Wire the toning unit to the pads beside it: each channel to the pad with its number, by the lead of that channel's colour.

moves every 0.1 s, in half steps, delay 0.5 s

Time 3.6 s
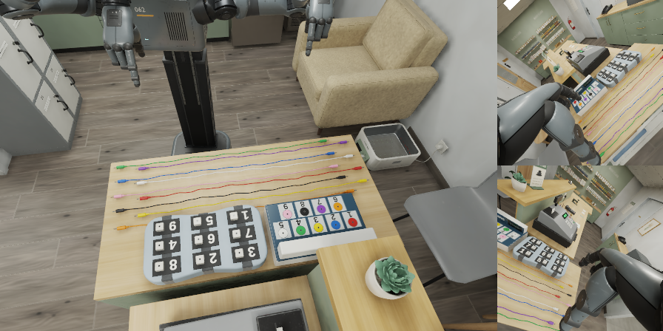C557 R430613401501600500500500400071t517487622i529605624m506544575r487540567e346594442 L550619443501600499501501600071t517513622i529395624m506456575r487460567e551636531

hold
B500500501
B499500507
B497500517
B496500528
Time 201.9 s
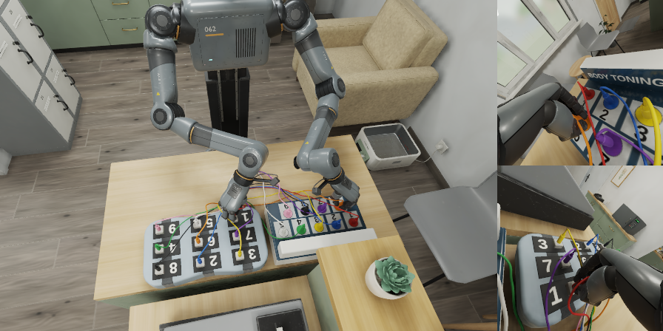C557 R494712339500600499438499422000t518542621i525561625m506555624r486543556e436673411 L585714348502600499407502536001t516461622i524445625m506442624r486457557e582672446

R506532498
R506536498
R504542499
R504544499
R504544499
hold
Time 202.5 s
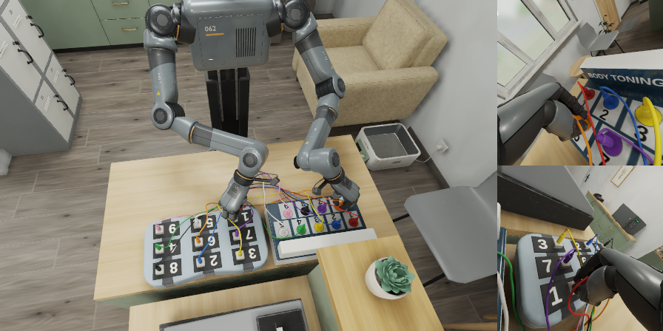C557 R494712340499600498437498422000t518542621i525561625m506555624r486543556e436673411 L585714348501600498407502536001t516461622i524444625m506442624r486457557e582672446

hold
R503532501t503525488i498481493m500487493r500499501 L499526498t505472486i499516492m500515492
R503518501t501510496i499491497m500496498r500498504 L499518498t503487494i500506496m500506496r500501504
R503510501t500492501i500502499m500508500r500498506 L499510498t501505500i501493500m500495500r500500507
R504504502t499485502i501506499m500511501r500497507 L500502500t501512501i501490500m500492501r500502509
R504502502t499483502m500511501r500499507 L500498500t501513502i501490501m500491502
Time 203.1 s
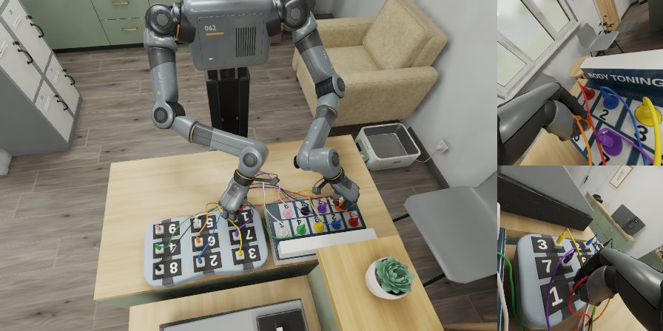C557 R494712340499600497437497422000t518542621i525560625m506555623r486543556e436673411 L585714348501600498407502536001t516461622i524444625m506442624r486457557e582672446

R503498501t499489502i500504500m500511502 L502496499i501493500m500494501
R500498500t500497501 Lt500503501i500498500m500498500
Ri500500501m500502500 L500498500m500501500
R497500499i500499500m500498500 Li500501500
Rm500497500 Lm500501500
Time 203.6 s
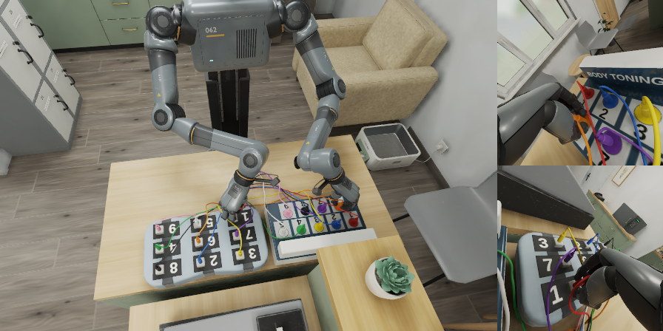C557 R494712340499600500437499422015t517533623i525566624m506562624r487540563e436674411 L585714348500600500407500536015t517468623i525436624m506436624r487459565e582673446

hold
hold
hold
hold
R500502500 L498502501
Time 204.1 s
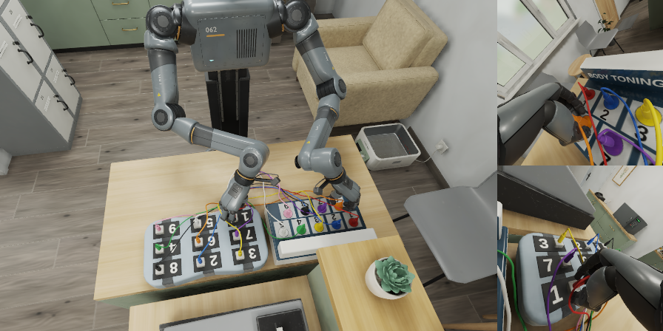C557 R494712340500600500438500422025t517527624i525567625m506568625r487540567e436674411 L585713348500600500407500536024t517474624i525433625m506433625r487460566e582672446

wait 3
R500476500e496492491 L500484500
R498448501e496486486 L500464500
R493430504498502497500e491488489 L500448500
R484432513495504492500e480498499 L498444501
R456460528485512484500e447524525 L487444499
R427490542475520473500 L471448495
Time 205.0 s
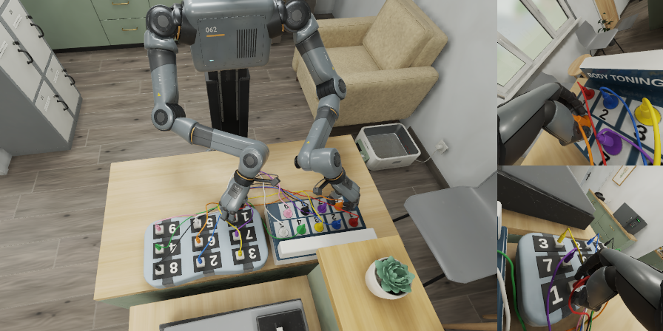C557 R494711340500600500437500422024t517527624i525567624m506567625r487540567e436674411 L585713348500600500407500536023t517473624i525433625m506433625r487460566e582672446

R414508551471524466500 L448468493
R412512552472526464500 L434492493
R417514552470526465500 L441518493
R418516551470526465500e411524615 L460536493e482506490
R421516551470524465500 L482546498
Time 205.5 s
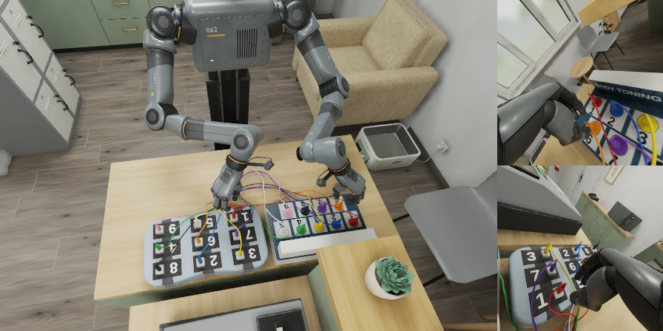C557 R488697344509599491433499426024t517527624i525567624m506567625r487540567e429674411 L584699348500600500407500536023t517473624i525433625m506433625r487460566e584670444

R423514550471524466500 L496548501
R433510544474520471500 L501542502
R446510535480516477500 L500532500
R466508522489510486500 L500526500
R482506509494506494500e486490526 L500520500
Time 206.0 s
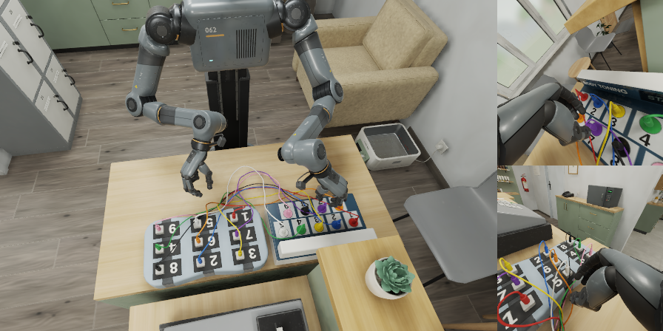C557 R465699356535584459417507444024t517527624i525567624m506567625r487540567e404685439 L569701346500600500407500536023t517473624i525433625m506433625r487460566e577670439

R492504503496504498500 L502514499
R497504502499502498500 L502508499
R498502501
hold
hold
